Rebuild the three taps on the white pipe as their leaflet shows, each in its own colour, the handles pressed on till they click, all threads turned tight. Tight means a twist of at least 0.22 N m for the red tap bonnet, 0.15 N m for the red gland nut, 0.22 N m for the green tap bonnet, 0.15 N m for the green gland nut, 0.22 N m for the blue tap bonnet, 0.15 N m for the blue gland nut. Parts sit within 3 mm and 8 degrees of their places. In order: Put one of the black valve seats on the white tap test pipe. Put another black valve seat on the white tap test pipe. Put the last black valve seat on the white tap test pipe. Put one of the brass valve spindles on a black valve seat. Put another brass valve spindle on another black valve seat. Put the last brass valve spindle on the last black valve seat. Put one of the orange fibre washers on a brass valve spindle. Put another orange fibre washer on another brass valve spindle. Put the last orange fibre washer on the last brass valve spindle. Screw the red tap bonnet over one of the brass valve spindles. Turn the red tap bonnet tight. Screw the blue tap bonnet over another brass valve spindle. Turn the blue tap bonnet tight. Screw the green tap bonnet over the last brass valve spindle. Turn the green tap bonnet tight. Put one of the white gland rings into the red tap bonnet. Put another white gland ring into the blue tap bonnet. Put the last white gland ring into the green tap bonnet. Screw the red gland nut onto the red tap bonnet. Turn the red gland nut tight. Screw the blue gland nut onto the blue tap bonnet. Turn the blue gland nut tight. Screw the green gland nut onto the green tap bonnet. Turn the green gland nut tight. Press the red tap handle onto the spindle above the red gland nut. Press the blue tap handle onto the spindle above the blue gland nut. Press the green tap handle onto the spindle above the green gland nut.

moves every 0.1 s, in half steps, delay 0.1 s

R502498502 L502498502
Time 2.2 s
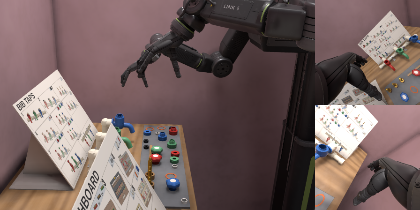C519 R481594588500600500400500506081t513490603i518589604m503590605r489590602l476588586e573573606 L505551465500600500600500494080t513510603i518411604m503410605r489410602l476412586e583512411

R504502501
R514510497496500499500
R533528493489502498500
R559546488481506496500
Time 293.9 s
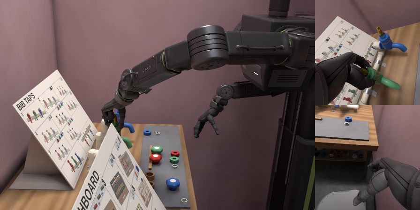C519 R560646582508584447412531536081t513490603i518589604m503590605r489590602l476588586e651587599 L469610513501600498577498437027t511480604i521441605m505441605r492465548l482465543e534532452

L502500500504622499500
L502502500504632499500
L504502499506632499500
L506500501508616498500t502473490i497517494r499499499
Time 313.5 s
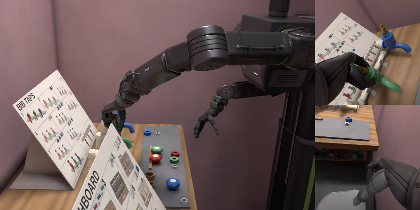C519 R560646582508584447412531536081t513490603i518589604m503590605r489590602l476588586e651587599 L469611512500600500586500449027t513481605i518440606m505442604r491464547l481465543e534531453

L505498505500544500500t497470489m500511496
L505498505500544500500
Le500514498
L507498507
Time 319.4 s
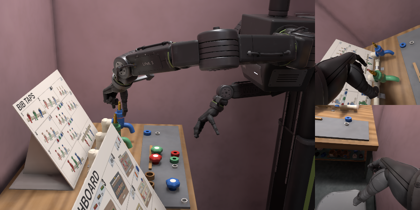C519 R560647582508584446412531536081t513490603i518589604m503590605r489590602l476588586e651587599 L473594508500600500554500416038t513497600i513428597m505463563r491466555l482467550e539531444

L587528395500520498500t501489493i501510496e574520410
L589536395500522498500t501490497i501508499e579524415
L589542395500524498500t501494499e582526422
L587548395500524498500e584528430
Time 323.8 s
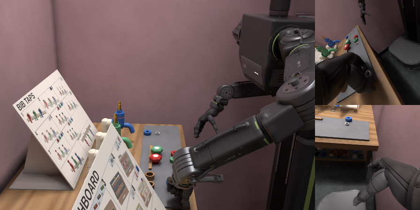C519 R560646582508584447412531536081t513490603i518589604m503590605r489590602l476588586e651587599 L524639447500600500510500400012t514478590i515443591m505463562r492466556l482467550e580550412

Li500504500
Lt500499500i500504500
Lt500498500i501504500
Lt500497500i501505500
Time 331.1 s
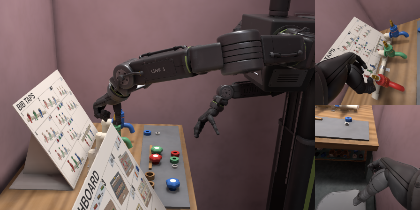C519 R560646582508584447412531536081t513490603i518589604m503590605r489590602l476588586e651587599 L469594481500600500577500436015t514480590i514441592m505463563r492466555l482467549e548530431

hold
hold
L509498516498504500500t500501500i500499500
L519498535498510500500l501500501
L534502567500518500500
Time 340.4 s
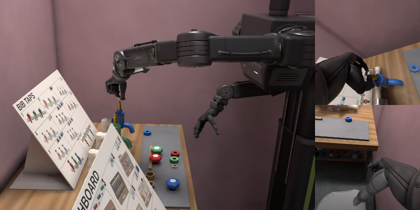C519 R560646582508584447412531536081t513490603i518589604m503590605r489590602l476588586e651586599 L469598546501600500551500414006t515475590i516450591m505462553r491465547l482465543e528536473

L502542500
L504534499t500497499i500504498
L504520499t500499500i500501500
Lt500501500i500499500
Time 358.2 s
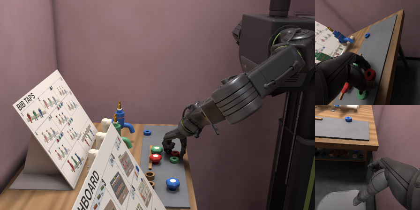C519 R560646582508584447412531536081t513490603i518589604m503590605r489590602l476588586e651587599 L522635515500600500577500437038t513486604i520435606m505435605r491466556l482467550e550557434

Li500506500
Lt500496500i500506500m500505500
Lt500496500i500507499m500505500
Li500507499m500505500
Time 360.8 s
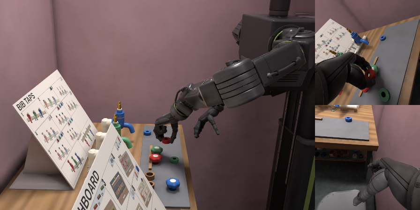C519 R560646582508584447412531536081t513490603i518589604m503590605r489590602l476588586e651587599 L513620512500600500585500447024t513480604i520443605m505443605r492464547l481465542e549546431

L392418440500454500500
L393420436498454500500e494454501
L395422431498456500500t502487497r500499499e495454505
L398424427498456502500t502485496e492458510
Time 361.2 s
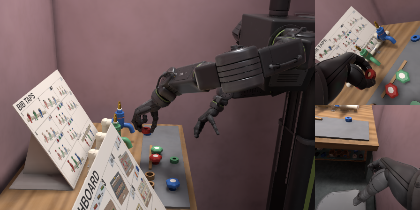C519 R560646582508584447412531536081t513490603i518589604m503590605r489590602l476588586e651587599 L493606501501600500596500473024t513480604i520443605m505443605r492464547l481464542e549538431

L401428424500456502500t502483495i499507498m499508497e495462507
L411440424500460502500t502482495i499508498m499509497
L425456429500466500500
L446480443498474500500t501483495
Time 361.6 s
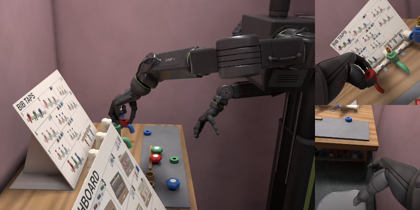C519 R560646582508584447412531536081t513490603i518589604m503590605r489590602l476588586e651587599 L477594489501600501600499497024t514480604i520443605m505443605r492464547l481464542e548532432

L464496460498482502500
L481504477498490502500
Lt500485496i499507498m500507497
Lt500488497i499506499m500506498
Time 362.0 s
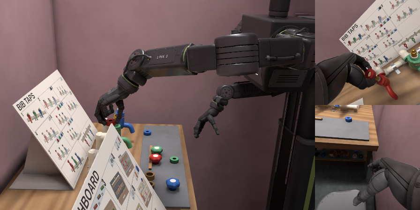C519 R560646582508584447412531536081t513490603i518589604m503590605r489590602l476588586e651587599 L469592481500600501600500509024t514479604i520443605m505443605r492464547l481464542e547531433

L502500500
hold
hold
L502512502
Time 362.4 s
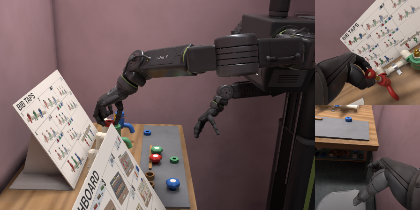C519 R560646582508584447412531536081t513490603i518589604m503590605r489590602l476588586e651587599 L469593480500600500600500510024t513480604i520443606m505443605r492464547l481464542e547531433

L502526502
L502540502
L502548502
L502544502
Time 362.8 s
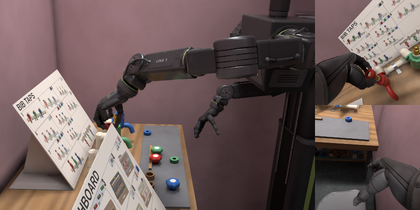C519 R560646582508584447412531536081t513490603i518589604m503590605r489590602l476588586e651587599 L469596481500600500600500509024t513480604i520443606m505443605r492464547l481464542e547533433

L502538502
L502526502
L502520502
hold
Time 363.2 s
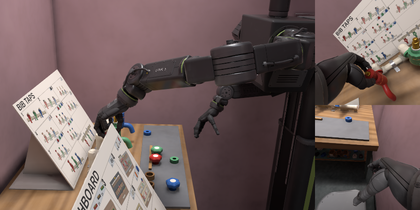C519 R560646582508584447412531536081t513490603i518589604m503590605r489590602l476588586e651587599 L469603481500600500600500509024t513480604i520443606m505443605r492464547l481464542e546537434

hold
hold
hold
hold
L502500500500538500500t500484496i499507498m500508498e510492488
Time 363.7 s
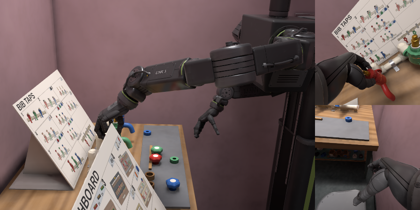C519 R560646582508584447412531536081t513490603i518589604m503590605r489590602l476588586e651587599 L469604481500600500600500510024t513480604i520443606m505443605r492464547l481464542e546538434

L502502500500578498500t500479494i498510497m500510497
L502502500500606500500t501477493i498511497m500511496
L502500500500614502500t501477492i498511496
L502500498500616502500
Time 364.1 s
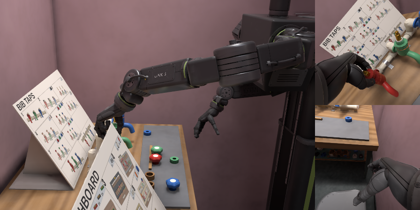C519 R560646582508584447412531536081t513490603i518589604m503590605r489590602l476588586e651587599 L469604481501600499595498470023t513479604i520443605m505443605r492464547l481464542e547536432

L500500498502618502500
L500500498502622502500
L500500500504626501500
L502500500504628501500
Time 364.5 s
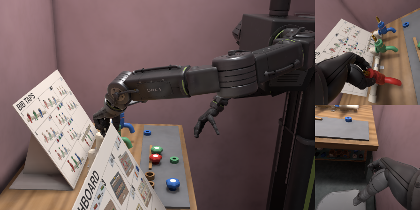C519 R560646582508584447412531536081t513490603i518589604m503590605r489590602l476588586e651587599 L469604481501600498557498418023t514479604i519443605m505443605r492464547l481464542e547542433

L502500500504628499500
L502500502504600499500
L502500502504562499500t498481494i499512497
Lt499491498i500506499m500505499
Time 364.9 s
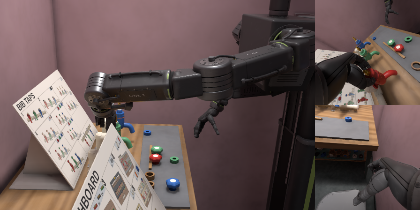C519 R560647582508584447412531536081t513490603i518589604m503590605r489590602l476588586e651587599 L469604480500600500496500400023t514478604i519442605m505443605r492464547l481464542e538549447

L504500501500508500500t501500500i500499500m500499500e492492512
L502500500498468500500t501501500m500498500
L502500500498422500500t501501500i500498500m500498500
L502500500498380500500t500501500i500498500m500498500
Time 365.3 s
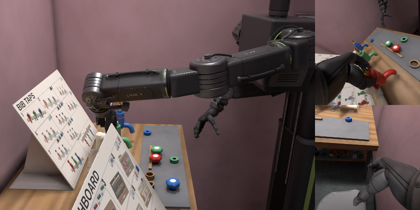C519 R560646582508584447412531536081t513490603i518589604m503590605r489590602l476588586e651587599 L468605480500600499497499400027t515481604i520440605m504441605r492464547l481464542e536548451

L504496499500360500500t500503500i500497500m500497500e567458395
L505494503503362504500i499497500m500497500
L505494507505372505500
L505496507507382505500
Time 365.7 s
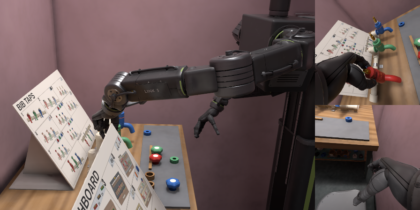C519 R560646582508584447412531536081t513490603i518589604m503590605r489590602l476588586e651587599 L468605480501600496566496425033t515483604i519437605m504438605r492464547l481464542e546543434

L505496507505386503500t499501500i500501500r500502503l500501503
L503496505505386503500r500501503l501503503
L501496504503378504500t498500500i501501500m501500500r500502506l500501503
L496494503501366504500r500500504l501502503
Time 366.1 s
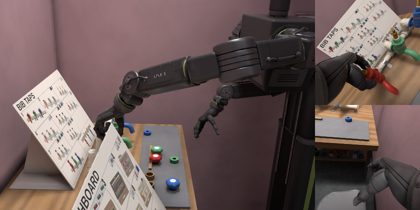C519 R560646582508584447412531536081t513490603i518589604m503590605r489590602l476588586e651587599 L469605480502600500598498479034t514484604i519437605m505438605r492465549l482466545e547534432

L496494501499356504500t499496500i501505500m501505500r500501505l501501505e452506565
L498496502496352503500i500505500e437486594
L500496502496376503500t500496500i500505500m500506500e441472595
L500494502496420503500t500501500i500505500m500506500r500500501
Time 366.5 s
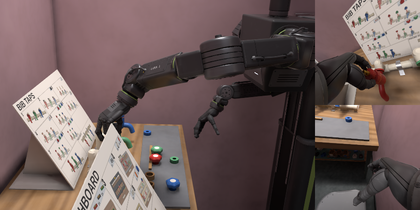C519 R560646582508584447412531536081t513490603i518589604m503590605r489590602l476588586e651587599 L469605480501600502584498554028t512482604i520441605m506442606r492466555l483468550e541535441

L502496502496460501500i500505500m500501499
Li500505500
Lt501496499i499502499m499505498
L504498501t502487498i499506498m499509498r500500498l500499499
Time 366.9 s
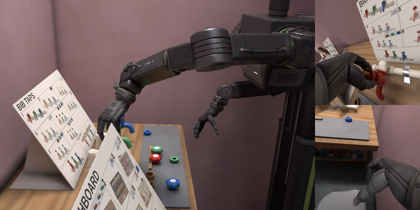C519 R560647582508584447412531536081t513490603i518589604m503590605r489590602l476588586e651586599 L468605480500600500568500574027t512483604i520445606m506442605r492466555l483468550e536532449

L504498501500508500500t502481496i498509497m499511497l500500498
L502498502500546500500t502480495i498511497m500511496r500500497
L502498502500592500500t501485496i498509497m500510496l501500498e533486442
L504498501500626500500r500500498l501500498
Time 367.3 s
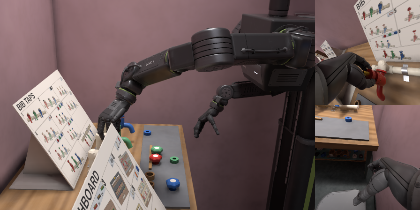C519 R560646582508584447412531536081t513490603i518589604m503590605r489590602l476588586e651586599 L468605481500600500576500565023t513481604i520445605m505444605r492466553l482468548e536532448

L506498501502640500500t501482495i499510497m500511496r500500498
L506498501502636500500t501480495i499511497r500500498l500500498e545488440
L506498501502626500500t501478493i498512496m500513495r500500498l500500498
L506498501502616502500r500500498
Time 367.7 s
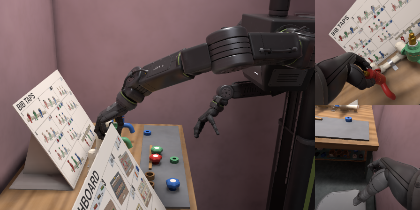C519 R560646582508584447412531536081t513490603i518589604m503590605r489590602l476588586e651586599 L469605481502600499600498496023t513480604i521445605m505444606r492466551l483467546e544530437

L504498499502608502500r500500498l500499498
L502496498503604504500t502480494i498513496m500515494r500499498
L502498498502608502500
L504498497502624502500
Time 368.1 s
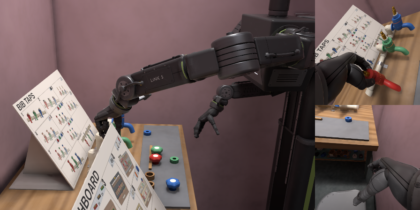C519 R560646582508584447412531536081t513490603i518589604m503590605r489590602l476588586e651587599 L469605481501600498579498439023t512480604i520444605m506443606r492466548l482466544e547532433

L504498497504638501500
L504498497504648499500t500479493r499499499l500499499
L504498497506628499500
L506498499506586499500
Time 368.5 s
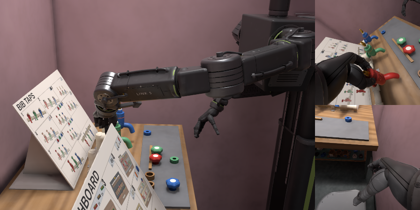C519 R560646582508584447412531536081t513490603i518589604m503590605r489590602l476588586e651587599 L469605481500600497516498401023t514479604i520444606m506443606r492465548l482466543e542545440

Lt499489497i499508498m499508497
Lt500499500i500501500m500501500l500501501
L504498497500482500500t501501500i500499500m500499500r501501500e508492478
L502498498498436500500t501501500i500498500m501499500
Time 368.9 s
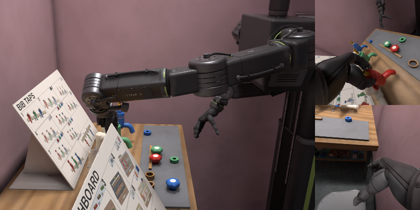C519 R560646582508584447412531536081t513490603i518589604m503590605r489590602l476588586e651587599 L469605481500600500489500401025t513480604i521443606m506442606r491465547l482466543e536548451

L502498500498392500500t501502500i500498500m500498500
L504498499500364500500t500503500i499498500e566454393
L504498501504360501500t499504500i499495499m500496499r500500502l501500501
L505498503507370503500t499502500m500496499r499501505l501501502
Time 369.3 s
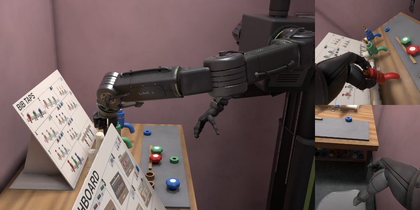C519 R560646582508584447412531536081t513490603i518589604m503590605r489590602l476588586e651587599 L469605480501600496544497411031t514483604i521439606m506439606r492465547l482466544e543544438

L505496507507384503500i499497499m499497499r499500504l500501504
L505496507505394503500i499500500m499500500r500500503
L503496505502396502500i500501500r500500502
L501496504502396502500l501500501
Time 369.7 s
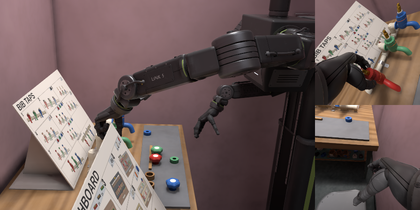C519 R560646582508584447412531536081t513490603i518589604m503590605r489590602l476588586e651587599 L469605480501600499590498457035t513484604i520436605m505437605r492466552l482467547e547531433

L498496502501384504500r500500502l501500501
L496496501499370504500i500501500l501500501e463508548
L496494501499358504500r500500502l500500501
L498496500498354502500m500501500l500500502e442510589
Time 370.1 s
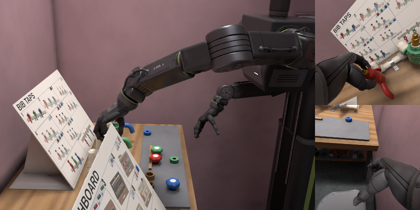C519 R560646582508584447412531536081t513490603i518589604m503590605r489590602l476588586e651587599 L469605480501600501598498521034t513484604i520437605m505437605r492466554l482468549e543529437

L502496502498384502500t499496500i500504500m500505500
L504498501496428501500e470500555
Lt500496500i500504500m500505500
Lt501501500i500504500m500505500
